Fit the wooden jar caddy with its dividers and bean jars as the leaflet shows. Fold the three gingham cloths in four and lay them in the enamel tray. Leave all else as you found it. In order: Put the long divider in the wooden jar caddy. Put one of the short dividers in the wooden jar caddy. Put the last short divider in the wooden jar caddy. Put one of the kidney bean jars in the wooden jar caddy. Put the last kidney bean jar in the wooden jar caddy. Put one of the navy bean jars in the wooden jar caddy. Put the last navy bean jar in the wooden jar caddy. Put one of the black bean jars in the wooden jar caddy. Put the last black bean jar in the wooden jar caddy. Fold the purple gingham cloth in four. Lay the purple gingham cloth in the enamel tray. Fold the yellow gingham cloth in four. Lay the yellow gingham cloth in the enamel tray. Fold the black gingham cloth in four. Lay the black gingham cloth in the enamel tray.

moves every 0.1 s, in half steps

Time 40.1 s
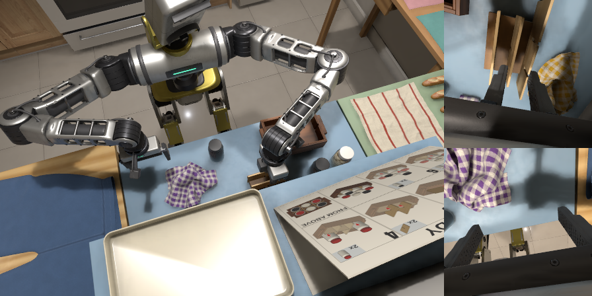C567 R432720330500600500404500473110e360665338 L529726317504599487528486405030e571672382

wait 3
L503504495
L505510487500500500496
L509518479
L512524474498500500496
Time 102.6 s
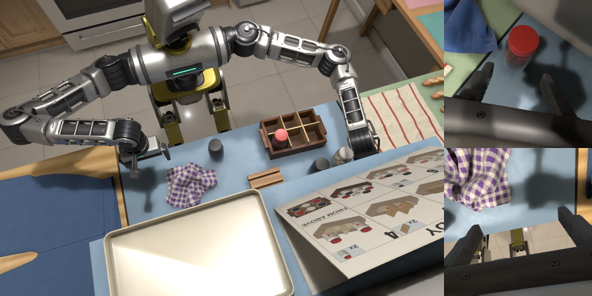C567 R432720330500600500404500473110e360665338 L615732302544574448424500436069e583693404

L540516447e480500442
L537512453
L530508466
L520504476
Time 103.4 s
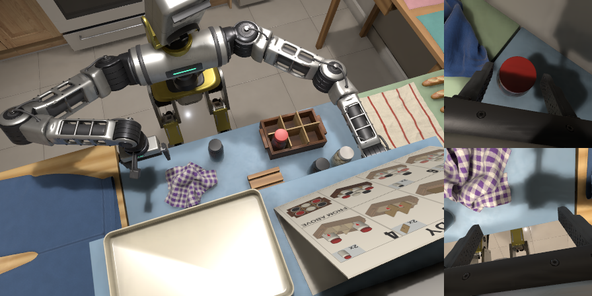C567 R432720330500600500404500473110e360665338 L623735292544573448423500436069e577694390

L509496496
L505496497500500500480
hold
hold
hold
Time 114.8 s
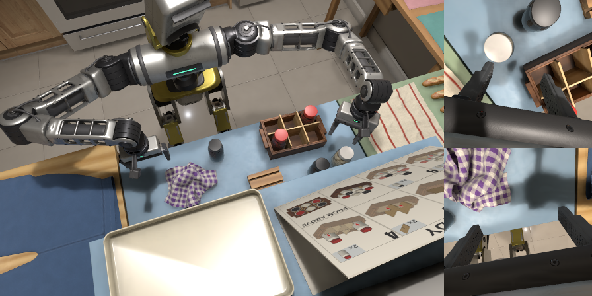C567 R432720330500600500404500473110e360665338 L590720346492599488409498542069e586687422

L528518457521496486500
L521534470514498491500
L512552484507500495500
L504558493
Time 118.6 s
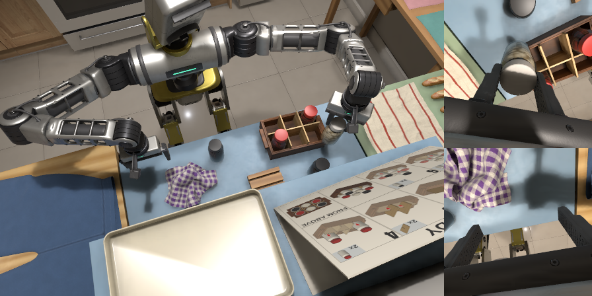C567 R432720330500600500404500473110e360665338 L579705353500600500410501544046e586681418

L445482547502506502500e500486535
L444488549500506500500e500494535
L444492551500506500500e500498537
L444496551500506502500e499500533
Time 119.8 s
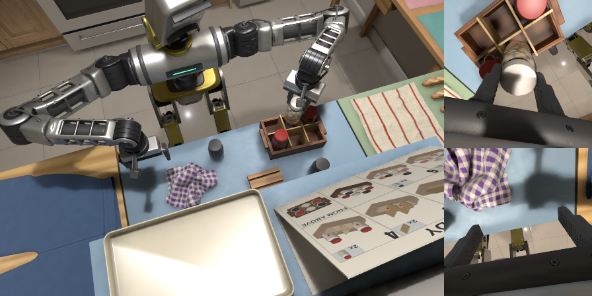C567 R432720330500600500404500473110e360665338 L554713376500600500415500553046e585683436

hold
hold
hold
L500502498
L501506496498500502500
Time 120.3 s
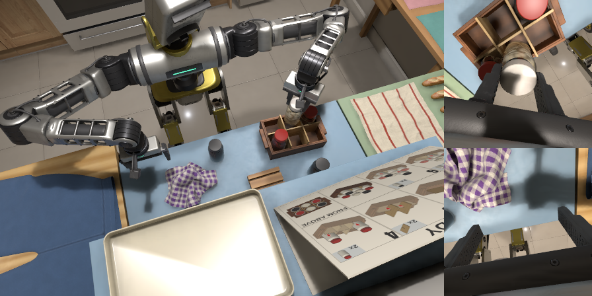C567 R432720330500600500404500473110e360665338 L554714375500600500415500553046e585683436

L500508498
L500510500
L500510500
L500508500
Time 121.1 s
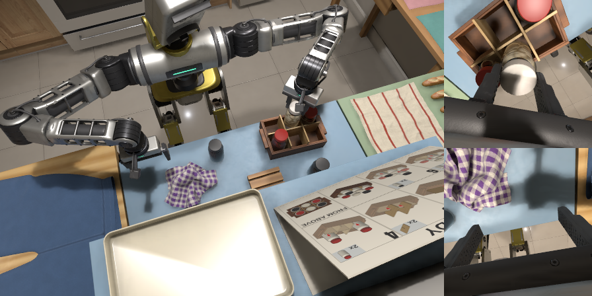C567 R432720330500600500404500473110e360665338 L554719375499600499415500553046e585684438

L500508500
L500508502
L500508502
L500508500
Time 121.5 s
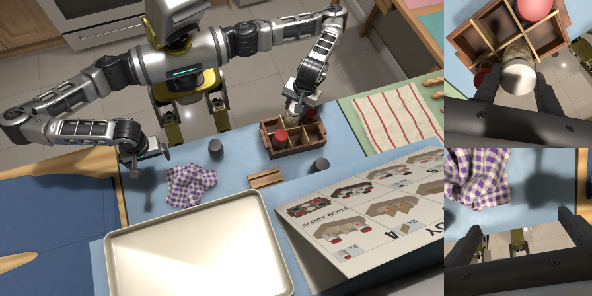C567 R432720330500600500404500473110e360665338 L554721375499600499415500553046e585684439

L500510498
L500510500
L500508500
L500508500
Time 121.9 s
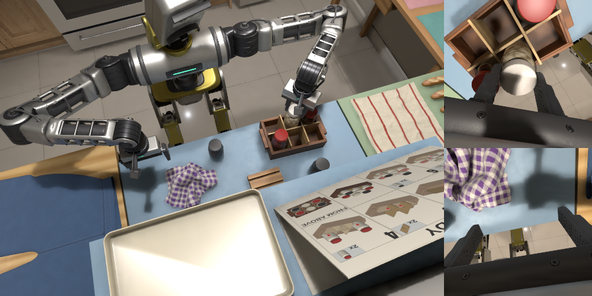C567 R432720330500600500404500473110e360665338 L554724375499600499415500553046e585685439

L500508500
L498508500
L498510500
L500510500
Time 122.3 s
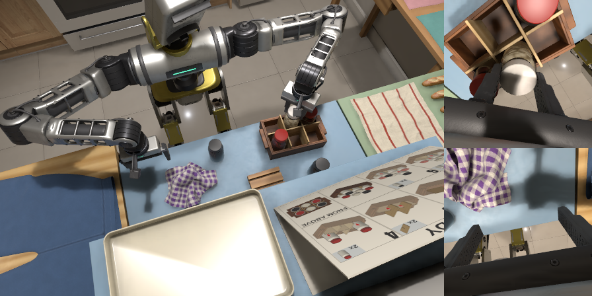C567 R432720330500600500404500473110e360665338 L554726375499600499415500553046e585685439

L500508500
L500508500
L500508500
L500508502
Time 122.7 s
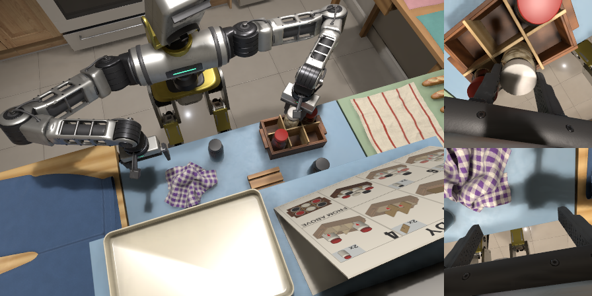C567 R432720330500600500404500473110e360665338 L554729375499600499415500553046e584685440

L500510502
L500510500
L500508498
L500508500
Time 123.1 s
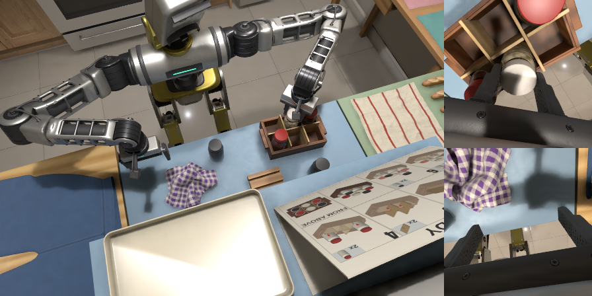C567 R432720330500600500404500473110e360665338 L554731375499600499415500553046e584686440

L500508500
L500508500
L500510500
L498508500
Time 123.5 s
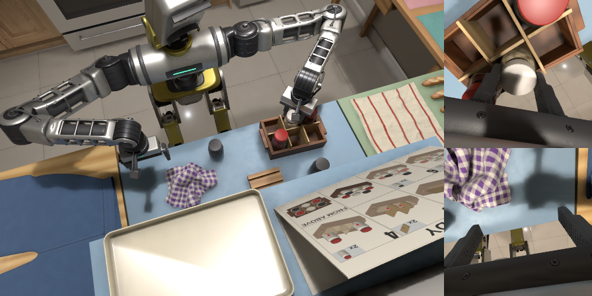C567 R432720330500600500404500473110e360665338 L554733375499600499415500553046e584686441

L500498500
hold
hold
hold
hold
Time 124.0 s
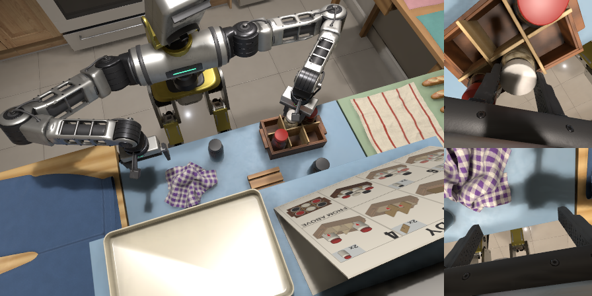C567 R432720330500600500404500473110e360665338 L554733375499600499415500553046e584686441

hold
L500500500500500500516
hold
hold
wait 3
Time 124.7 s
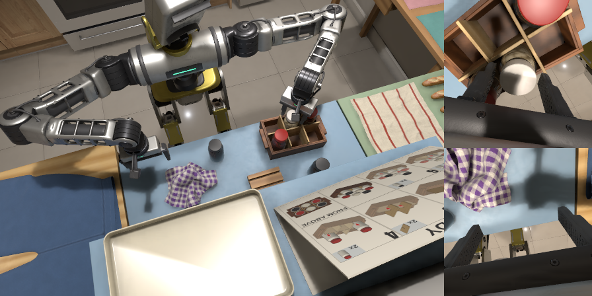C567 R432720330500600500404500473110e360665338 L554733375499600499415500553062e584686441

L500488500
L500474500
L500458500
L501448496
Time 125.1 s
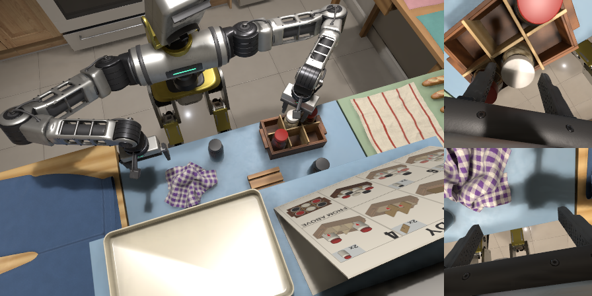C567 R432720330500600500404500473110e360665338 L554727375499600499415500553062e584685440

L503452484498496500500
L510464472494488499500
L515482460490480500500
L518494455487474501503
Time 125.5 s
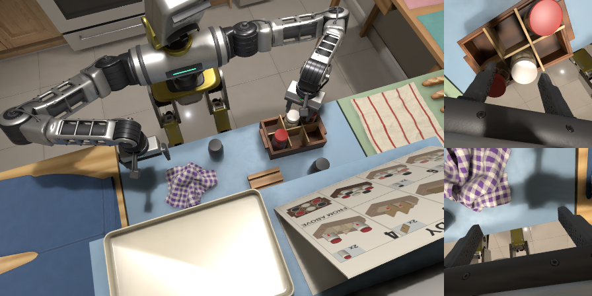C567 R432720330500600500404500473110e360665338 L556719369500600495411502545062e585684435

L519500449487472501500
L520500445485472501500
L521502443486472499500
L522502446486472499500
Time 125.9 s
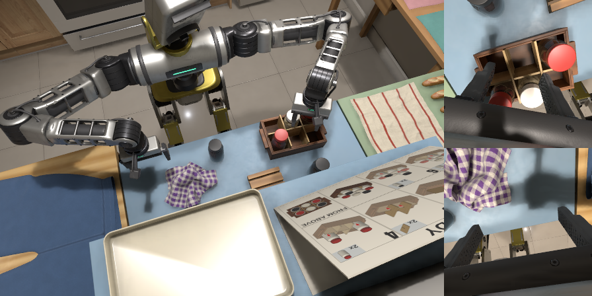C567 R432720330500600500404500473110e360665338 L560719357501599485403505524065e586683430

L522500446485472501500
L523500444485472501503
L523500444485472501500
L522500446485472501500
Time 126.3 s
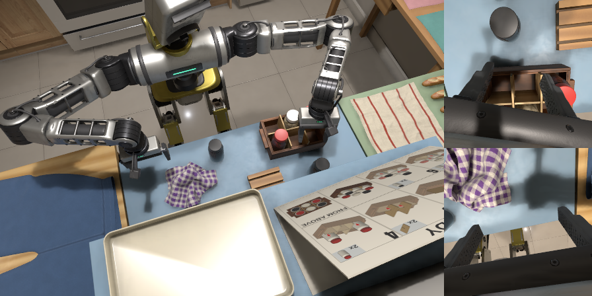C567 R432720330500600500404500473110e360665338 L565720345505597475400506502068e586683425

L524500446486470499500e499492475
L522500446486472499500e499492475
L522498446484472500500e498496473
L524500446485472501500e498496473
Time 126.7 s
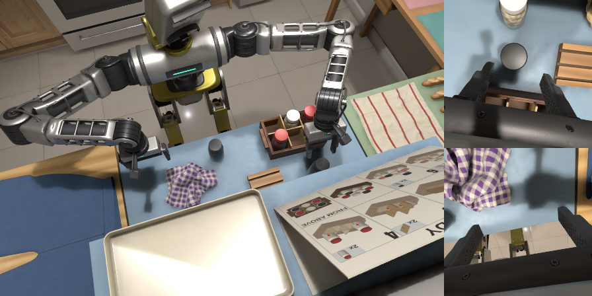C567 R432720330500600500404500473110e360665338 L570720333512593466402504479068e586682419

L524500448485472501500e497498469
L521502449486472499500
L521510451488478499500
L521518451492486500500
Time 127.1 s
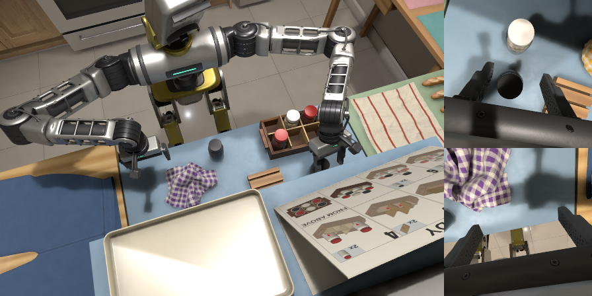C567 R432720330500600500404500473110e360665338 L575721321519590460409501460068e585682412

L523532452496492499500
L523546454
L522548458
L518542463
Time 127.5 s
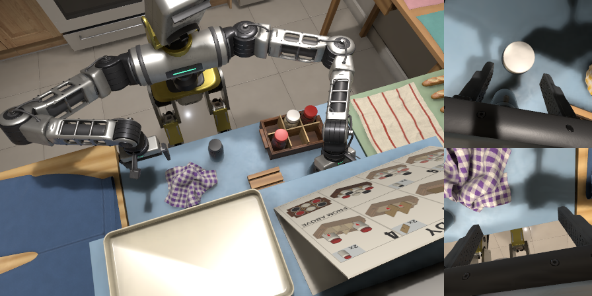C567 R432720330500600500404500473110e360665338 L580730311520589460410501456068e583684404

L514530472
L510520482
L504510491
hold
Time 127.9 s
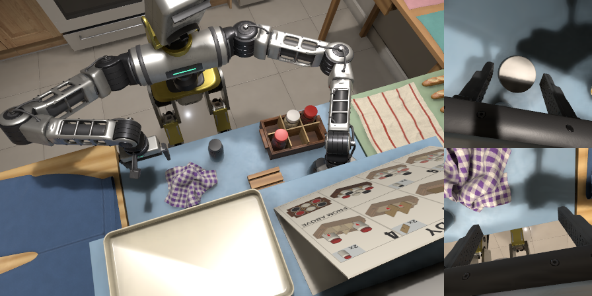C567 R432720330500600500404500473110e360665338 L583735306520589459410501456068e582686400

L500500500
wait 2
L504500499500500500490
L507500495500500500480
hold
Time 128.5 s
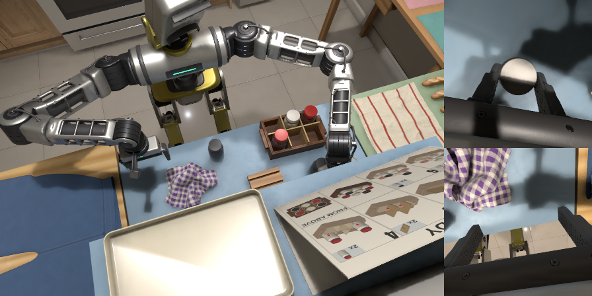C567 R432720330500600500404500473110e360665338 L583735306520589459410501456048e582686400

hold
L500500500500500500460
L500500500500500500490
L500500500500500500490
L500500500500500500490
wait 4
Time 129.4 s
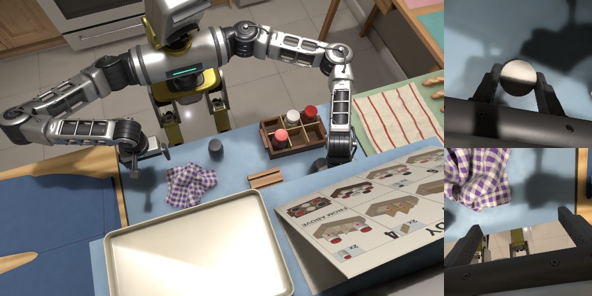C567 R432720330500600500404500473110e360665338 L583735305520589459410501456048e582686399

L502488502
L505476507
L517466518500504500500
L528464533500510500500e510482537
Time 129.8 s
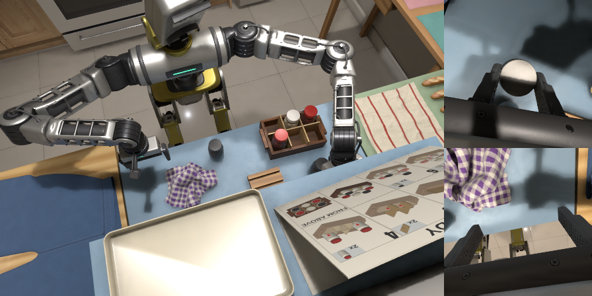C567 R432720330500600500404500473110e360665338 L586730308519589459409501459048e583685401

L536468543498512500500
L541470548498514500500
L538468551500516500500
L529464554500518500500
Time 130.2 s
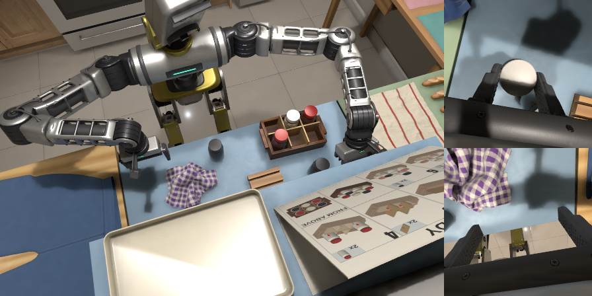C567 R432720330500600500404500473110e360665338 L594723319514589457405501469048e585683413

L513458552500522500500
L500452553500526500500
L492448554500526500500
L490450553500526500500
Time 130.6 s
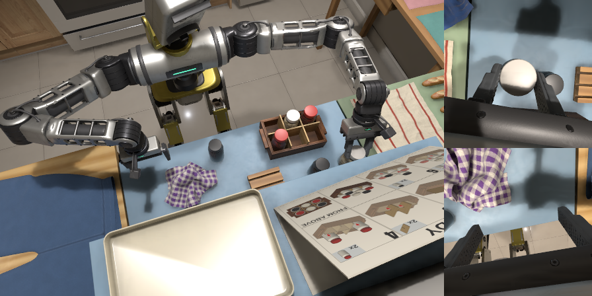C567 R432720330500600500404500473110e360665338 L594713331506589455401500488048e586683425

L481456551500526500500
L469462548500528500500
L457468546500530500500
L448474542502530500500
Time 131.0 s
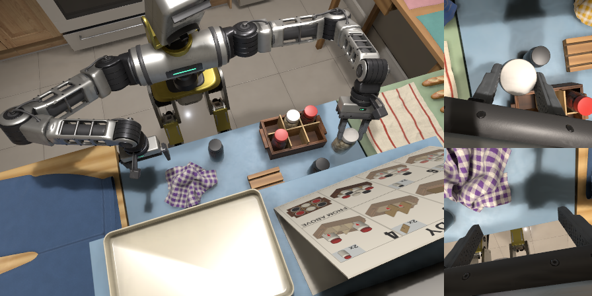C567 R432720330500600500404500473110e360665338 L587705342496589454401501511047e586683433

L442478540500530500500
L438480540500530500500
L440482538500530500500
L443484536500530500500
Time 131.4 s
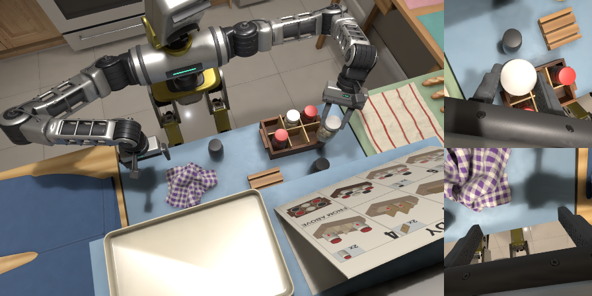C567 R432720330500600500404500473110e360665338 L574701351485589457406501534047e585684439

L439490534500528500500
L435500533500524500500
L437514527500522500500
L446528523502520500500
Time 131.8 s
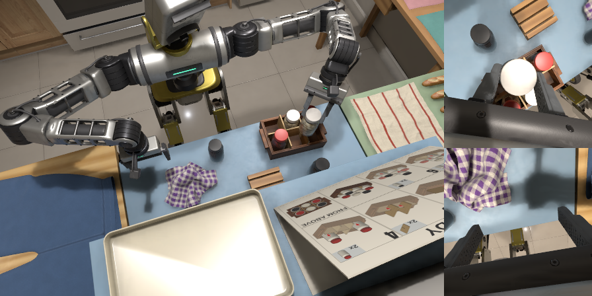C567 R432720330500600500404500473110e360665338 L560702357478589460414501550047e584685443

L468542513502512500500
L489550506
L498542502
L500528500
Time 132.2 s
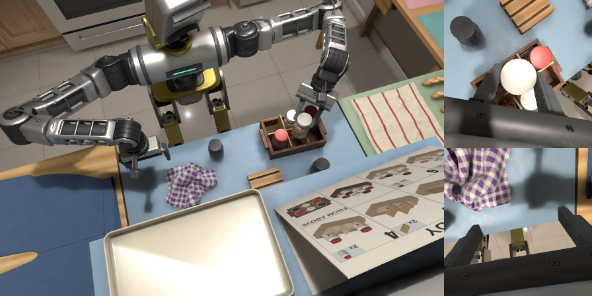C567 R432720330500600500404500473110e360665338 L557712359476589461415501553046e583686447

L500514500
hold
hold
hold
L500498500498500502500
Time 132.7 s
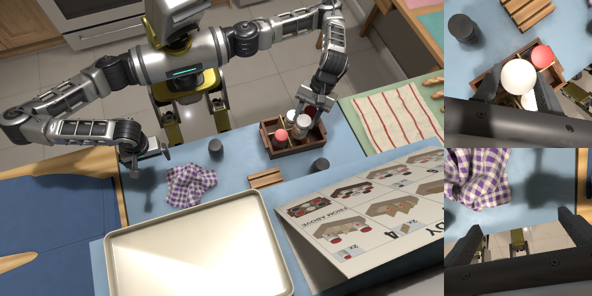C567 R432720330500600500404500473110e360665338 L557713359476589461415501553046e582686448

L500500500495500503500
L500502502495500503500
L500500500495500503500
L500502500495500503500e495508511
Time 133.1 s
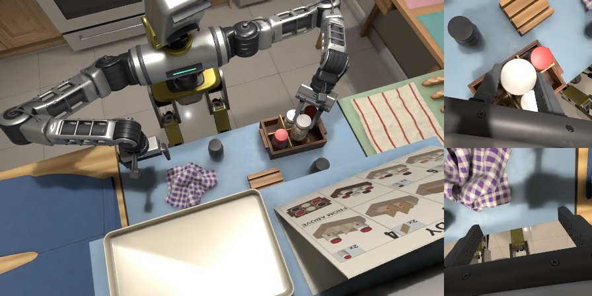C567 R432720330500600500404500473110e360665338 L557714359474587458415501553046e582686450

Re498504500 L500506500495500503500e496510509
L500508502
L500506500
L500510500
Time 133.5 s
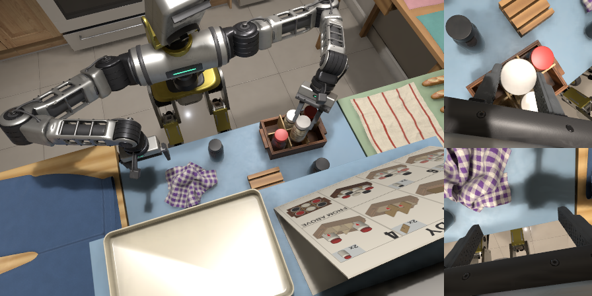C567 R432720330500600500404500473110e360666338 L557716359473586456415501553046e581688452

L500510500
L500510500
L500508500
L500508502
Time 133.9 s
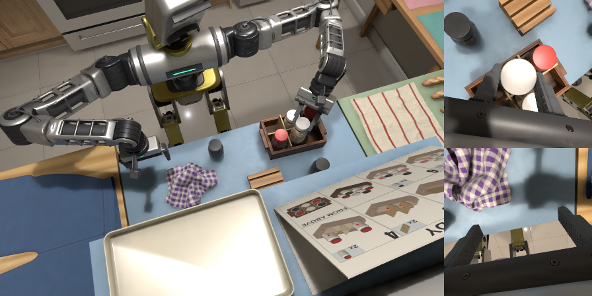C567 R432720330500600500404500473110e360666338 L557718359473586457415501553046e581688452

L500510502
L500510500
L500510500
L500510500
